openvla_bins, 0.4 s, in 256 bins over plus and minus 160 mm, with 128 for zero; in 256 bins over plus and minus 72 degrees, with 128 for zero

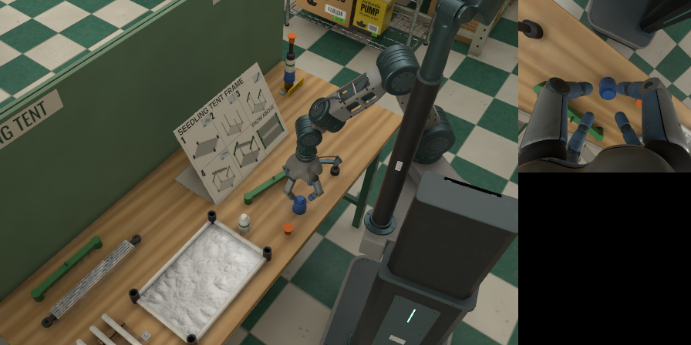R 135 51 1558, 0 63 78, -73 53 -43, 61, tips 0 -40 157, 40 0 158, 0 40 157, -40 0 157. Base. Camera 1336, 0 -64 -77

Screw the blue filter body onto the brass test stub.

127 135 131 128 123 122 98 128 128 128 128 128 128 128 128 128 128 128 128 128 128 128
